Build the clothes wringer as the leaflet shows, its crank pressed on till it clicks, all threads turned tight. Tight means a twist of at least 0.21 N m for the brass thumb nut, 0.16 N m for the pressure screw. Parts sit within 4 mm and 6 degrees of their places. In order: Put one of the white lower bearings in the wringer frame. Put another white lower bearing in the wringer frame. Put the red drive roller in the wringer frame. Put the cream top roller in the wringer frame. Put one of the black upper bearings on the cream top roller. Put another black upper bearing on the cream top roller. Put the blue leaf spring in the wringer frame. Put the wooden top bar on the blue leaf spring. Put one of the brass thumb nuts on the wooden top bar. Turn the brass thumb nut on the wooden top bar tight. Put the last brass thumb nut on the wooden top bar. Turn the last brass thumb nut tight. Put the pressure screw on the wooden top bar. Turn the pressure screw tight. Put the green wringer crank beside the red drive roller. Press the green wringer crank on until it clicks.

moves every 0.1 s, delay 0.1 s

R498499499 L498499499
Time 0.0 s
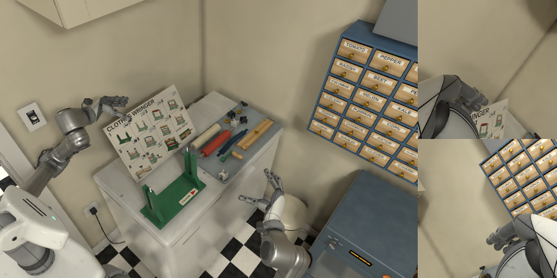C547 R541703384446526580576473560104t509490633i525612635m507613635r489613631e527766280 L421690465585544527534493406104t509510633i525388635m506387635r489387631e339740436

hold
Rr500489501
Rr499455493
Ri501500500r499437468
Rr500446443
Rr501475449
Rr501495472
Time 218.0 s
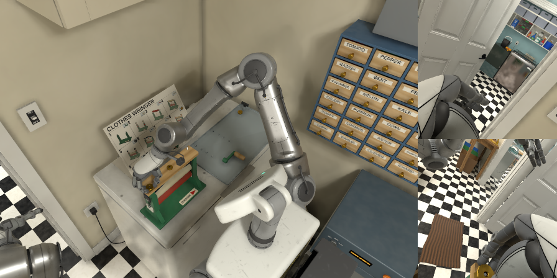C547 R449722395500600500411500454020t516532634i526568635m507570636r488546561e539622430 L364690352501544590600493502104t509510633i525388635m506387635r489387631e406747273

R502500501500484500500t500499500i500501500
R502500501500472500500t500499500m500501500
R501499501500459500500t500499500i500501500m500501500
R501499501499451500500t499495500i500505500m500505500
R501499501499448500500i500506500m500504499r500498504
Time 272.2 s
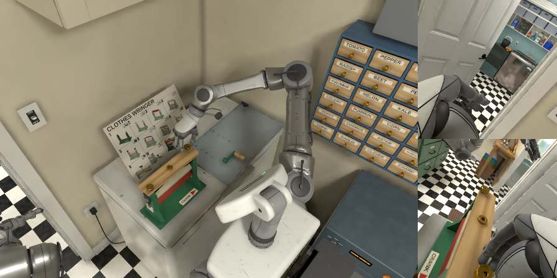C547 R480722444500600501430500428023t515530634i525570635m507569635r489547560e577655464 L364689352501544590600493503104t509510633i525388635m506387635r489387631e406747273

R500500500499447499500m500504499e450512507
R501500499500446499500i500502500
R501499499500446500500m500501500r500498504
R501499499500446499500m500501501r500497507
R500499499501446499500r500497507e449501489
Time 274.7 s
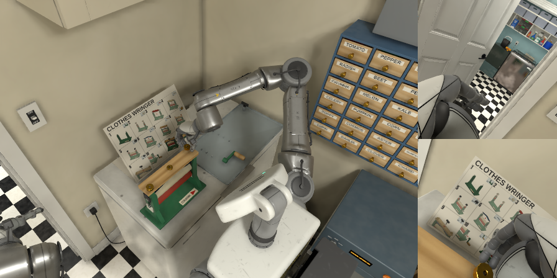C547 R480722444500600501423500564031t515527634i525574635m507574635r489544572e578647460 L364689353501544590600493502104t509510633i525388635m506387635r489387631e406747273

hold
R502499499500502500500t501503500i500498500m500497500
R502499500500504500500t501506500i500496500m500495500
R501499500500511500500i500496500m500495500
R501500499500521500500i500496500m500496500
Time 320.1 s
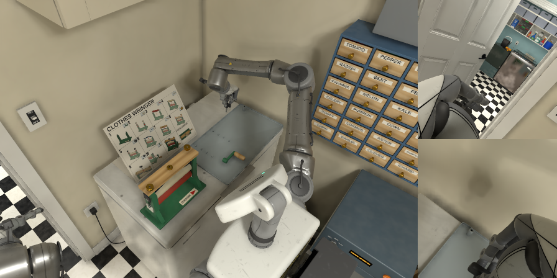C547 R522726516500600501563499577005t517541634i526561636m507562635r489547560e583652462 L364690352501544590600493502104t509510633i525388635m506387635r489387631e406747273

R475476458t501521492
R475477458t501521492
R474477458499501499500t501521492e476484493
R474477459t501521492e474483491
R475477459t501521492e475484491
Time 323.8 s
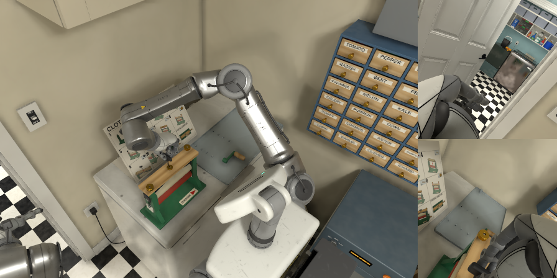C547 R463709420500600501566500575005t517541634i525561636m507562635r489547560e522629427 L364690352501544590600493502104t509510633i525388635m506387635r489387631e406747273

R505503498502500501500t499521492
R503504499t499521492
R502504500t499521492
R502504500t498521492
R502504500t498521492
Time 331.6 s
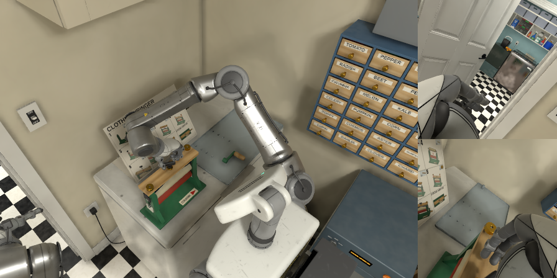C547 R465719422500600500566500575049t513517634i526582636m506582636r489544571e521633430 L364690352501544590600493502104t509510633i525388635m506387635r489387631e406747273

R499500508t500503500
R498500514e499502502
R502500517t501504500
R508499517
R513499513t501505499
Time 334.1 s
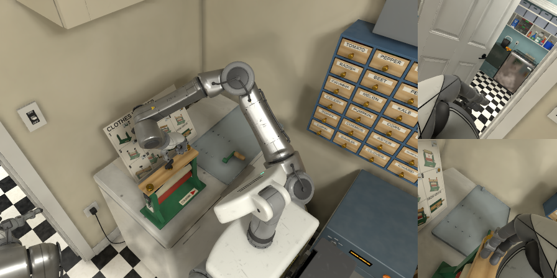C547 R470719430499600500566501575046t514520634i526582636m506582636r489544571e528632435 L364690352501544590600493502104t509510633i525388635m506387635r489387631e406747273

R511499483e498495493
R503499481t500498500
R496500482t499496500
R490500486t499494501
R486500491t499492501
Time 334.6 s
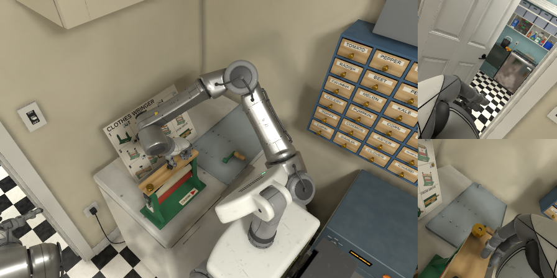C547 R472719422499600500566500575040t515526633i526582636m506582636r489544571e525631431 L364690352501544590600493502104t509510633i525388635m506387635r489387631e406747273

R487500497t499493501
R490500501t499494500
R493499503
R496499503
R499500502
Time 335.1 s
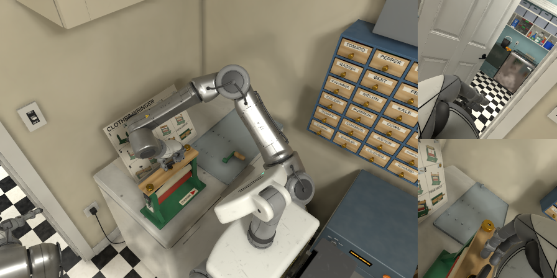C547 R466719421500600500566500575049t513517634i526582636m506582636r489544571e521633430 L364690352501544590600493502104t509510633i525388635m506387635r489387631e406747273

Rt500501500
Rt500502500
Rt500503500
hold
R501499502t501503500
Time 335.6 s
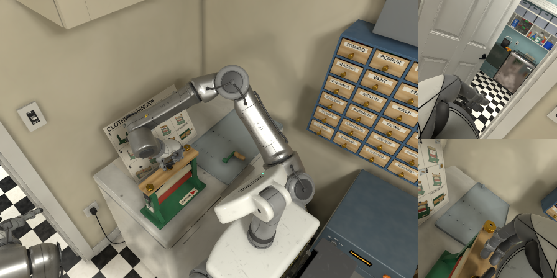C547 R466719421500600500566500575049t513517634i526582636m506582636r489544571e521633430 L364690352501544590600493502104t509510633i525388635m506387635r489387631e406747273

R500499503t501504500
R500499503
R500499502t501505500
R500499502
R500500503
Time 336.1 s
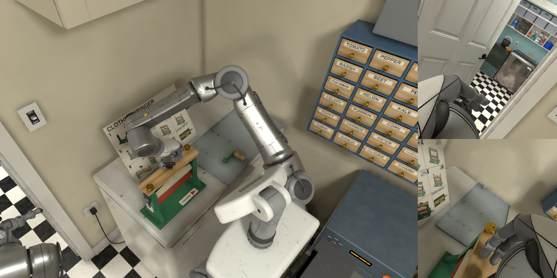C547 R465719422500600500566500575047t513519634i526582636m506582636r489544571e520633430 L364690352501544590600493502104t509510633i525388635m506387635r489387631e406747273

R501500503
R501499503t501504499
R501499503
R501499503
R501499503
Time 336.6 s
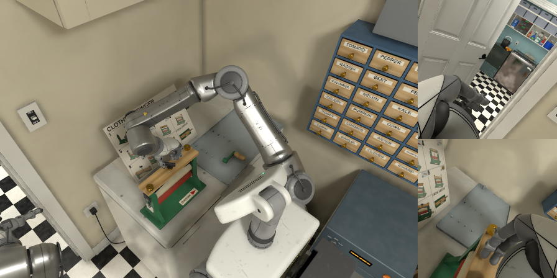C547 R464719424500600500566500575046t514520634i526582636m506582636r489544571e520634430 L364690352501544590600493502104t509510633i525388635m506387635r489387631e406747273

R501499503
R501499503
R501499503
R501499504t501505500
R501500504
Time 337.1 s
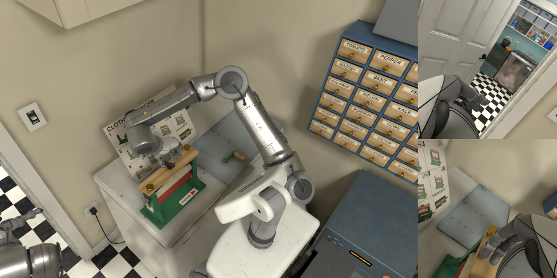C547 R464719425500600500566500575048t513518634i526582636m506582636r489544571e521634431 L364690352501544590600493502104t509510633i525388635m506387635r489387631e406747273

R501500505
R502499505
R502499505t501508500
R502500505t502509499
R502500505t502510499
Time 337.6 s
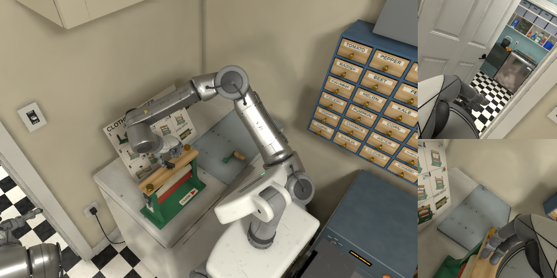C547 R464719426500600499566501575050t513516635i526582636m506582636r489544571e521634432 L364690352501544590600493502104t509510633i525388635m506387635r489387631e406747273

R503500505t502512499
R503500506
R503500506t502514499
R502500501500500500500t503515498
R501500500t503516498
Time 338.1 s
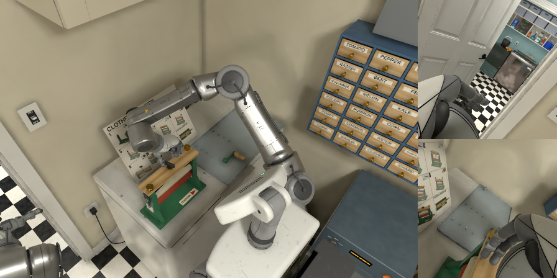C547 R464719427500600499565501576050t513516635i526582636m506582636r489544571e521634432 L364690352501544590600493502104t509510633i525388635m506387635r489387631e406747273

Rt503516498
Rt503516498
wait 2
R502499504501501500500t503516497
R503499505
R503500505t503517497
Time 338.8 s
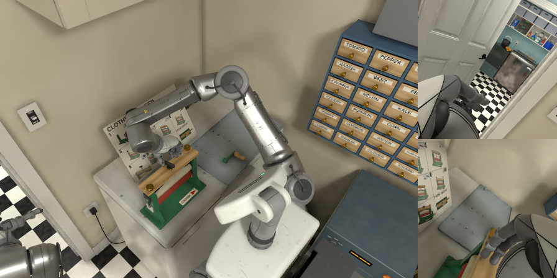C547 R463719426500600500565500576048t513518634i526582636m506582636r489544571e521634432 L364690352501544590600493502104t509510633i525388635m506387635r489387631e406747273

R503500505500501500500
Rt503518497
hold
R502499503t502510499i500497500m500498500
R503495500t501505500i500498500m500499500
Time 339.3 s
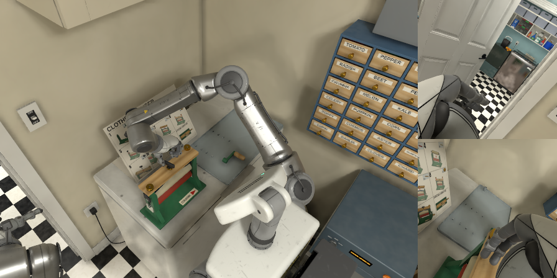C547 R463719426500600500566500575048t513518634i526582636m506582636r489544571e521634432 L364690352501544590600493502104t509510633i525388635m506387635r489387631e406747274

R504489497t501515498i500493499m500494498r500500499
R506480499t503531493i499487497m500487496r500500497
R511473503501501501500t505545485i498480494m500481493
R526481514t504539486i498483495m500483495r500500497
R539494523501500501500t496480506i501510503m500509504r500500502e535492516
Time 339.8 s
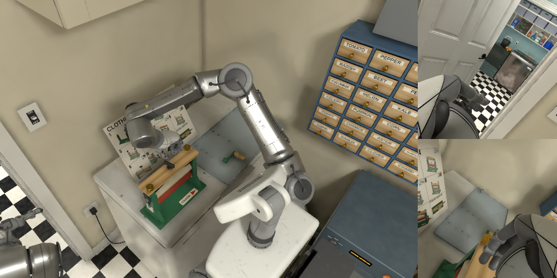C547 R467711427499600501567500575000t519551626i524564632m507565630r489544569e529630433 L364690352501544590600493502104t509510633i525388635m506387635r489387631e406747274

R546501528501499501500t494469510e541494519
R547503528501499501500e544498520
R548503528501500501500t498489501e545501519
R548504528502500501500e546503518
R547508528e545506517
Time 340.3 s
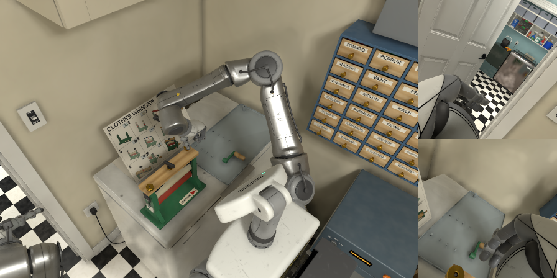C547 R491712443496600502566501575037t514524634i526577636m507577635r489544571e555628443 L364690352501544590600493502104t509510633i525388635m506387635r489387631e406747273

R547514528501500501500e544511517
R544521527502500501500e541514516
R542526525502499501500e536517515
R539532523e531519514
R536536521502500501500e528526517
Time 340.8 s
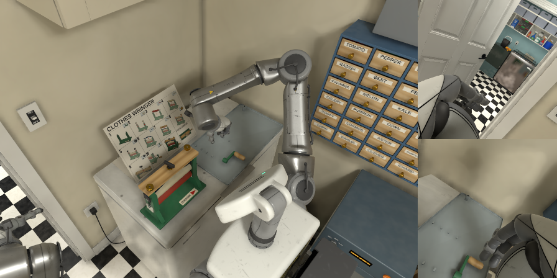C547 R514723458493600505564501576037t514524634i526577636m507577635r489544571e578636452 L364690352501544590600493502104t509510633i525388635m506387635r489387631e406747273

R534538520e529532519
R535538521502500501500e530535518
R535538521502500501500e531534514
R534538519502500502500e532533510
R532536518e531531506
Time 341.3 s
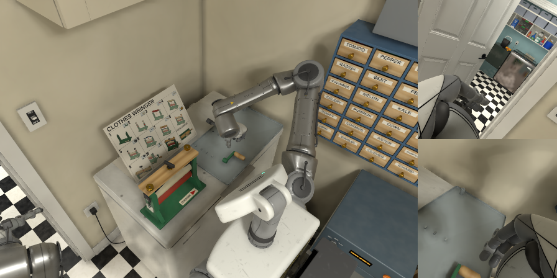C547 R533744470491599507564500577037t514524634i525577636m507577635r489544571e596655460 L364690352501544590600493502104t509510633i525388635m506387635r489387631e406747273

R530533517502499501500
R523525513
R515516508501500501500e514515501
R508508504
hold
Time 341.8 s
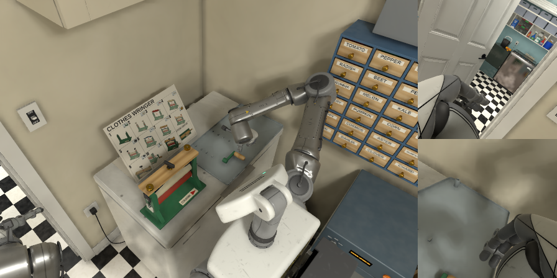C547 R545758477489599508564500577037t514524634i525577636m507577635r489544571e607665460 L364689352501544590600493502104t509510633i525388635m506387635r489387631e406747273

hold
hold
hold
hold
R499499499
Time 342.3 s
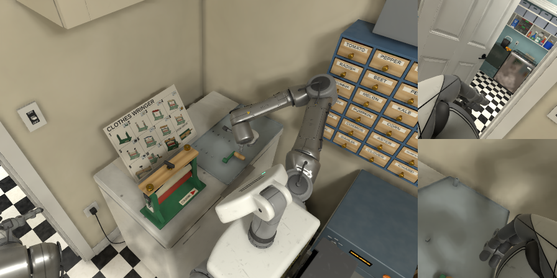C547 R545759477489599509564500577037t514524634i525577636m507577635r489544571e607665460 L364690352501544590600493502104t509510633i525388635m506387635r489387631e406747273

R499499498
hold
hold
hold
R499510501
R497521502
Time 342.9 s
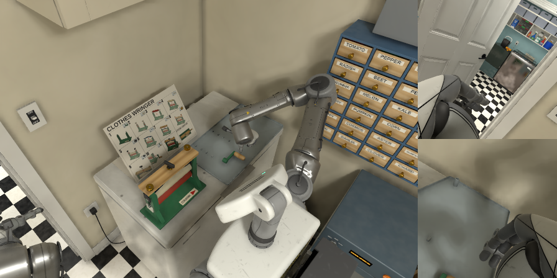C547 R545759477489599509564500577037t514524634i525577636m507577635r489544571e605665461 L364689352501544590600493502104t509510633i525388635m506387635r489387631e406747273

R497527502
R496529502500499500500
R498525501
R499519499
R500514499
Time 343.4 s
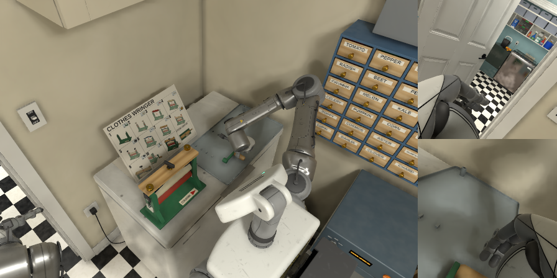C547 R542774478489599508563500578037t514524634i525577636m507577635r489544571e596670467 L364690353501544590600493502104t509510633i525388635m506387635r489387631e406747273

R501512499
R501507500
hold
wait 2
Rt500503500i500495499m500497500
Rt501505500i500494499m500495500
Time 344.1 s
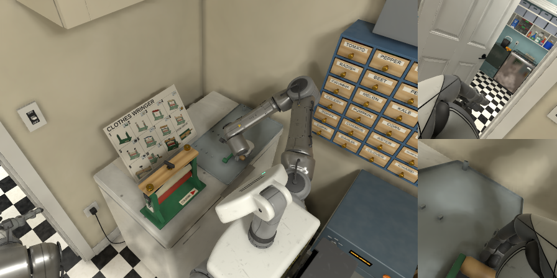C547 R542778478489599509563500578037t514524634i525577636m506577635r489544571e594672468 L364690352501544590600493502104t509510633i525388635m506387635r489387631e406747273

Ri500494500
Rt501504500i500496500m500495500
Rt500503500i500496500m500496500
Rt500503500i500495500m500496500
Rt500503500m500496500
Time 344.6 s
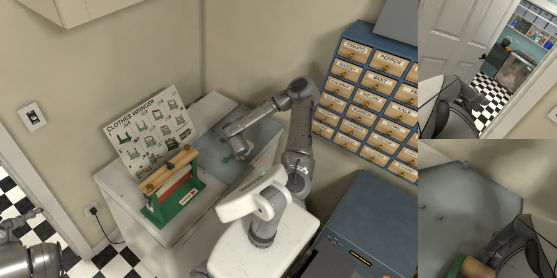C547 R542778478489599509563500578023t515530634i526569635m506570635r489544571e594672468 L364690352501544590600493502104t509510633i525388635m506387635r489387631e406747273

Rt500501500i500501500m500496500
Rt500499500i500499500m501500500
Rt501513497i499493498m500495498r500500499
Rt503526491i498486496m499489495r500500497
Rt504535486i497482494m499484493
Rt504533486i497482493m499485493r500500497
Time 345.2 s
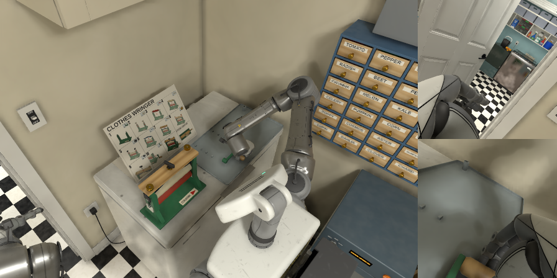C547 R542778478489599509563500578018t516532634i526567635m506567635r489544569e594672468 L364690352501544590600493502104t509510633i525388635m506387635r489387631e406747273

Rt503533487m499484493r500500497
Rt503533487i497482493r500500497
Rt503533486r500500497
Rt503533486m500485493r500501497
R501493499t503533486r500501497
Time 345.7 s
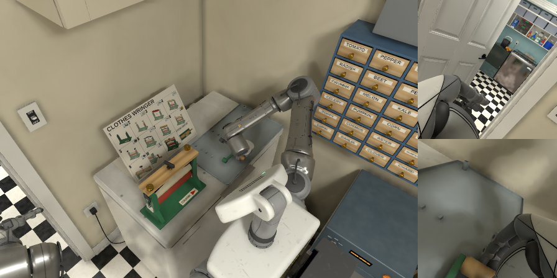C547 R542778478489599509563500578018t516533634i525567635m506566635r489544564e594672468 L364690352501544590600493502104t509510633i525388635m506387635r489387631e406747273

R501482499t503533486r500501497
R496474501501494500500t503533486r500501498e508486493
R488473503502485499500t503533486
R480477505503478499500t503533486r500501499
R477483507504474499500t503533486
